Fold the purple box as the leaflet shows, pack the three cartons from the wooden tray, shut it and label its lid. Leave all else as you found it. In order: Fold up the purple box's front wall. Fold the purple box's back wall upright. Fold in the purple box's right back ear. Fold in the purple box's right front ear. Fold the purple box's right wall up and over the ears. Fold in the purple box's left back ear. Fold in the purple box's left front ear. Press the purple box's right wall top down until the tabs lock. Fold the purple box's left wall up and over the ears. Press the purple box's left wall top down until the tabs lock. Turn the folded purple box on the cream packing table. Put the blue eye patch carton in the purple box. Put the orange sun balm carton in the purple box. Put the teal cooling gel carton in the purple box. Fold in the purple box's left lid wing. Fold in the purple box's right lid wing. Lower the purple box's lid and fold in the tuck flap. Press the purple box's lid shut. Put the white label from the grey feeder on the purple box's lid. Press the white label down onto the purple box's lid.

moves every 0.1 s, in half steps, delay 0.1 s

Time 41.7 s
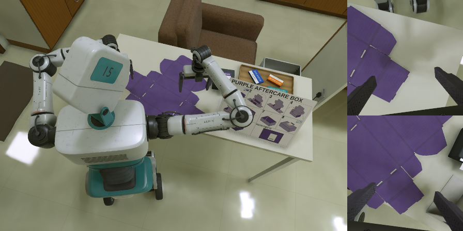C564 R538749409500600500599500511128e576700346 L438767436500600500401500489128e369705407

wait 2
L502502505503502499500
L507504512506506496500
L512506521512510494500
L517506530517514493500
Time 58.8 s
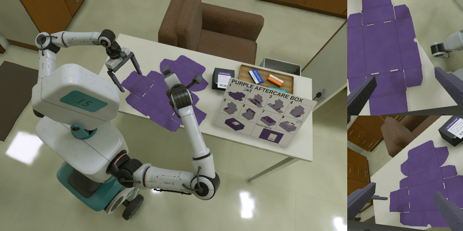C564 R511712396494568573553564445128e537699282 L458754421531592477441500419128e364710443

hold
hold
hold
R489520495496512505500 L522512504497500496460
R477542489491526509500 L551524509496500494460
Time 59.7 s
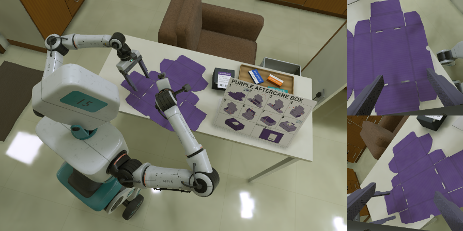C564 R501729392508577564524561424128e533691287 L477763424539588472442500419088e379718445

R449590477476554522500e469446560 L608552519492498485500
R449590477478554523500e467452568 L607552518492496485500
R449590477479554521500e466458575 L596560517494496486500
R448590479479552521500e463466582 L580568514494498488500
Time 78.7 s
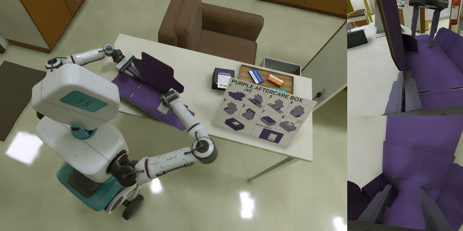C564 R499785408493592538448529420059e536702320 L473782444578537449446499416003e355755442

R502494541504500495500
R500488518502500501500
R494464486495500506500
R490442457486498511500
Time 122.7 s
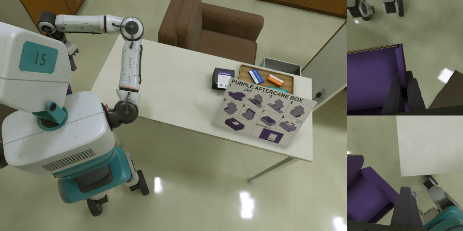C564 R388722415500600500591499459000e462663422 L320755390500600500412500453009e279693327

B497500584
B497500583
R500500500 B497500583
B497499582
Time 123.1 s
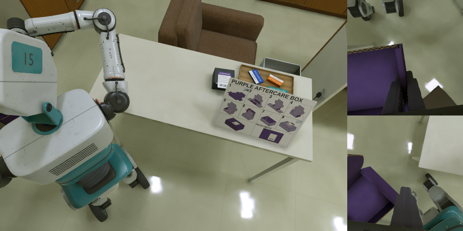C564 R364722404501600500599499485000e434663430 L305755363500600500427500432009e282693291

B497499580
B497500578
B497500577
B497500575
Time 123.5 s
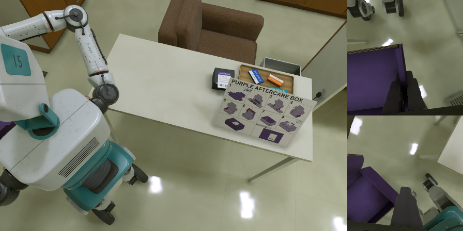C564 R345722388501600500600499509000e407663431 L298755334500600500446500416009e293693259

B497500572
B497500569
B497500566
B497500563
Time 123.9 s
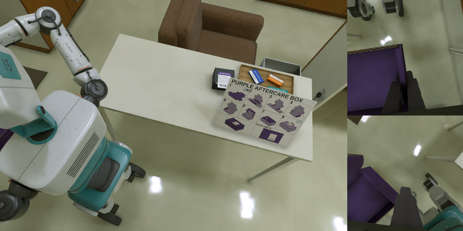C564 R332722371501600500595499531000e383663426 L298755308500600501465500406009e309693234

B498500560
B498500556
B498500552
B498500548
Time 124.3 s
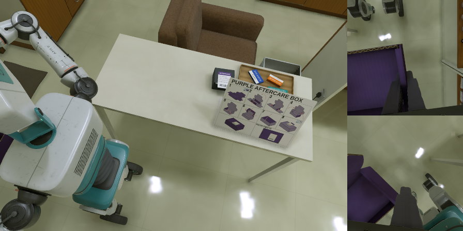C564 R324722355501600500588499547000e365663418 L302755287500600500483500402009e326693216

B498500543
R499500502 L499498502 B498500539
B499500535
B499500530
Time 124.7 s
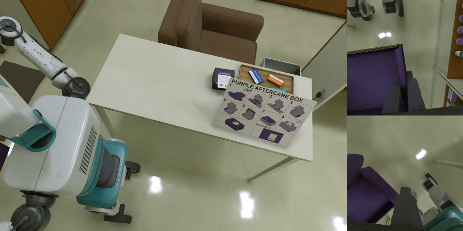C564 R321722344500600500582500558000e353663411 L307754273500600500495500400009e340693206

L499500502 B499500525
R502500501 B499500520
B499500515
B500500511
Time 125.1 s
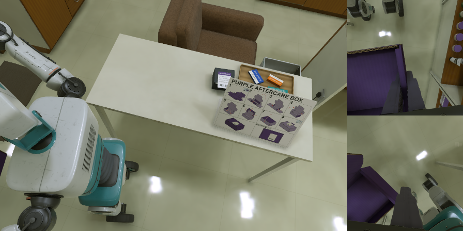C564 R320722337500600500578500563000e347663407 L310754266500600500502500400009e347693201

hold
R499500502 B498500501
B493500497
L502498501500500500500 B487500494
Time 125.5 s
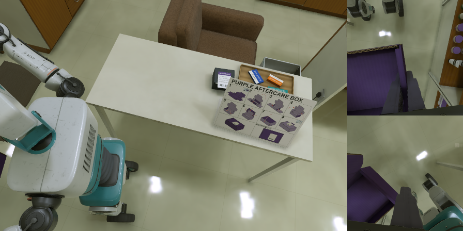C564 R320722337501600500577500563000e348663406 L311755266500600500502500400009e349693201

B481500491
B474500489
B467500486
B461500483
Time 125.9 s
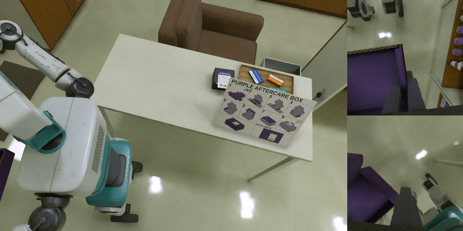C564 R332722340501600500580499561000e362663409 L321755269500600500499500400009e356693203

R503498499 B456501480
B451501478
L501500503 B446501476
B442501475
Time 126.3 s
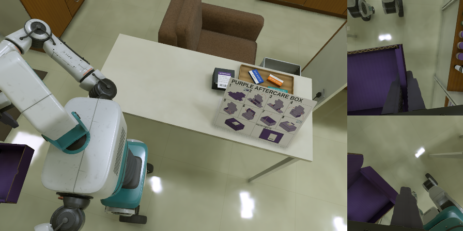C564 R356722345501600500584500555000e390663411 L340755275500600500492500400009e370693207

L502498501 B439502473
R502500501 B436502471
B433502470
B431502470
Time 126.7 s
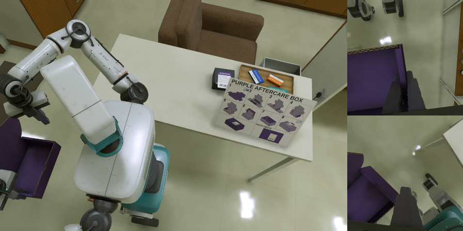C564 R388722349500600500588500547000e428663412 L365755281500600500483500401009e390693210

B430502469
B430502468
B430502468
B431502469
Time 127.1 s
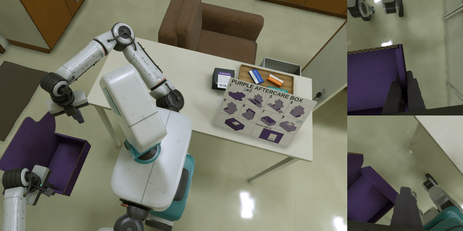C564 R423722350500600500592500539000e469663409 L394754284500600500474500404009e411693211

B432502470
B434502471
B436502472
B439501473
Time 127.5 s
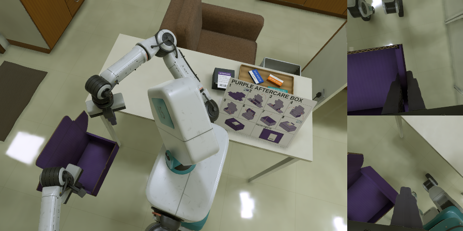C564 R456722347500600500595500530000e507663402 L421754285500600500465500406009e431693210

B444501475
B448501477
B453501479
R498500499 B458501481
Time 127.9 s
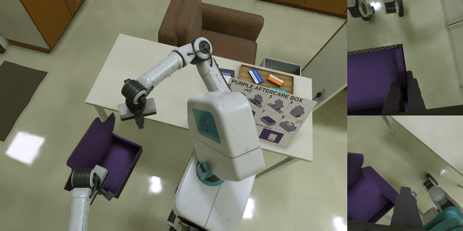C564 R482722343500600500597500523000e537663394 L443754283500600500458500409009e447693209

B463501483
L498500499 B469500486
B476500489
B483500492
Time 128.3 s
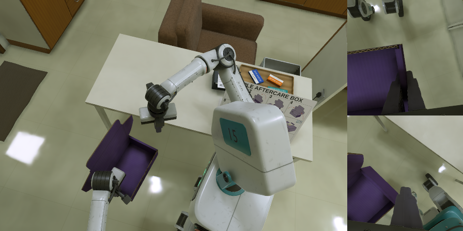C564 R498722340500600500598500518000e555663388 L455754282500600500454500411009e457693207

B489500495
hold
hold
hold
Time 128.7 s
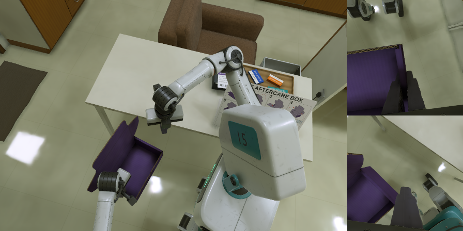C564 R500722339500600500598500518000e558663387 L458754281500600500453500412009e459693206

hold
hold
hold
B503500494
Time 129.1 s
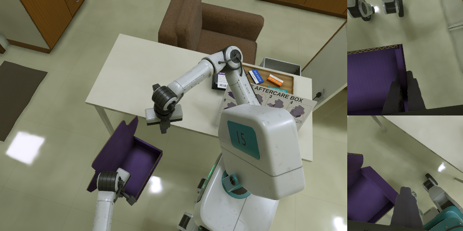C564 R500722339500600500598500518000e558663387 L458754281500600500453500412009e459693207

B509500483
B516500471
L498500504 B522499460
B528498449
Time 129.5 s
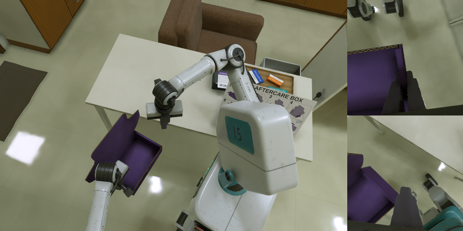C564 R501722348500600500600500509000e562663391 L453754294500600500446500416009e448693220

R501500503 L501500503 B532498440
L500500504 B536498433
B538498429
B539498427
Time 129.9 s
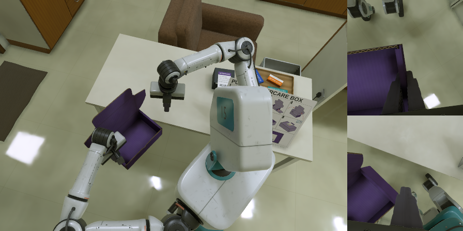C564 R505722371500600500599500489000e574663400 L448754328500600500430500428009e428693256

R502500501 B540497426
B539497428
B536497432
B533498438
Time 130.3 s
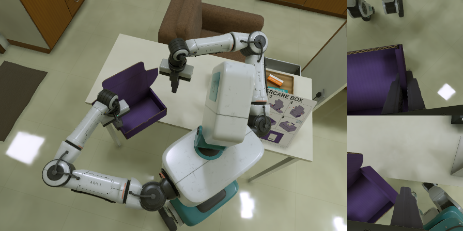C564 R515722394500600500594500467000e589663407 L449755365500600500416500446009e414693299

B529499446
B523499456
B517499467
L500498496 B511500479
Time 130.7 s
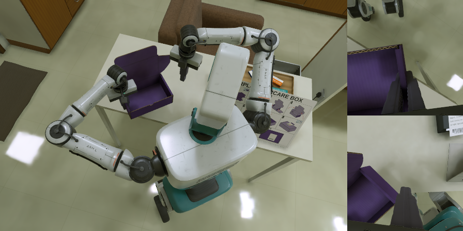C564 R524722408500600499589500454000e599663410 L455755388500600500409500458009e410693328

R499500497 B505500490
B501500489
B499500475
B500500458
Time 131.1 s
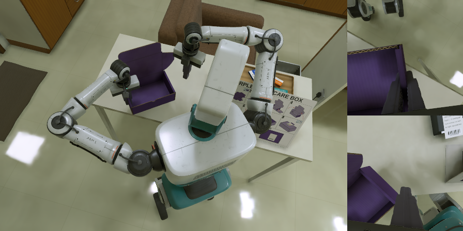C564 R528722409500600500586500450000e603663408 L458754393500600500407500463009e411693335

L504500502 B500500448
B500500448
B500500457
B501500473
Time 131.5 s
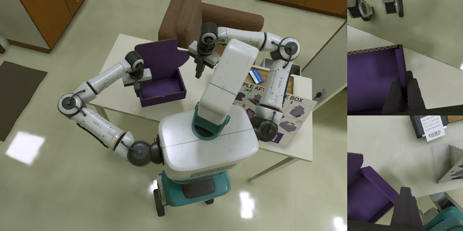C564 R544722410500600500578500437000e617663397 L472754404500600500403500477009e416693355

hold
R497500501 L497500501
hold
hold
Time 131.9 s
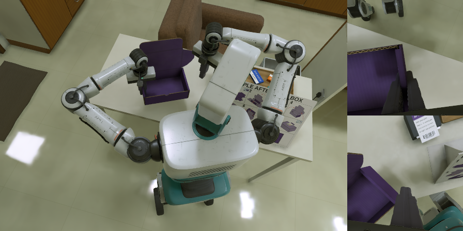C564 R545722410500600500577500436000e618663396 L473754406500600500402500479009e417693357

hold
hold
hold
L502520501
L504542502
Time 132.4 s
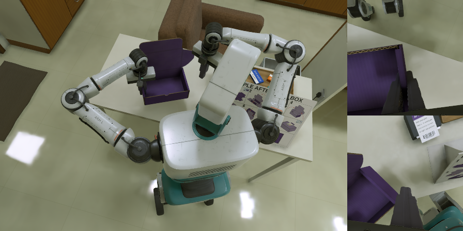C564 R545722410500600500577500436000e618663396 L473755406500600500402500479009e417694357

L503566504500502500500
L505584504
L505592504501502498500
L505588504
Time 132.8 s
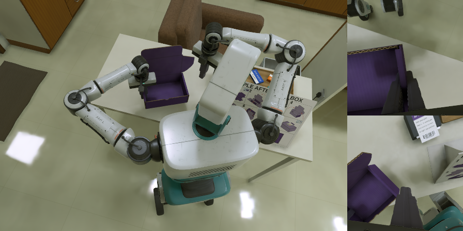C564 R545722410500600500577500436000e618663396 L474771406500600499402500480009e417702358

L504580502
L502570501e505524504
L502546501
L500522500
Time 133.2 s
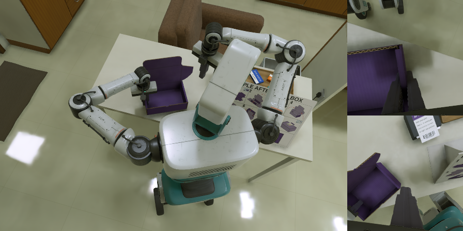C564 R545722410500600500577500436000e618663396 L475788407500600500402500480009e418708359

L500508500
L498504499500502500500
hold
hold
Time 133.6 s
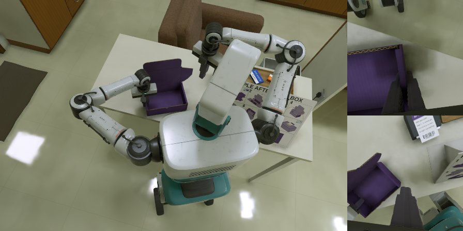C564 R545722410500600500577500436000e618663396 L475789407500600500402500481009e418708359

Re500490496
Re499476484
Re498466477
Re496466476
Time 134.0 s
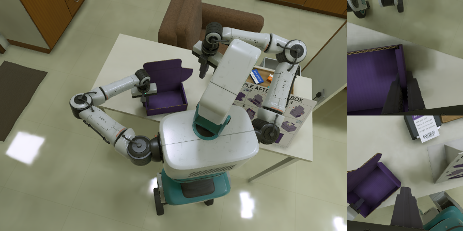C564 R545722410500600500577500436000e618659393 L475789407500600500402500481009e418708359

hold
hold
hold
R514516518500502500540 L501504498500500500540
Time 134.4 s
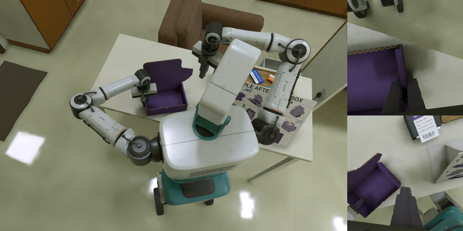C564 R545722410500600500577500436000e618656392 L475789407500600500402500481009e418708359

R528532538500504500540e520516505 L501504498500500500540
R543550558500506500540e529526509 L501504498499500502540
R554562573500508500540e533538514 L498500499500500500540
R560570578500508500540e533544514 L500474500500500500534
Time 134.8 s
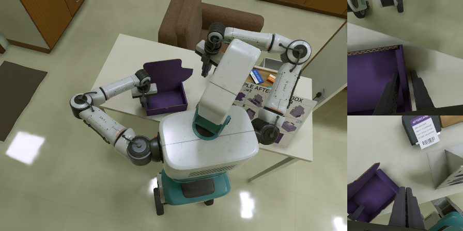C564 R552731420500600499574500433023e623662394 L475790407500600500402500481047e418708359

R562570579500508500537e530542512 L499446502
R561566576502510501500 L495420502498500499500
R563562573503514499500 L487406500500500496500
R569548555503526499500 L461416494502498487500
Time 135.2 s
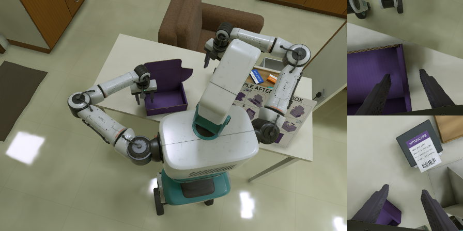C564 R566746437499600499569500428071e629672397 L474776407501600500402501481070e416701357

R574530536502540501500 L436436489501496479500
R578514522502552501500 L429452490501486471500
R582506515501560498500e542502473 L436464498497474465500
R585504512501562498500e540500473 L446472507493464463500
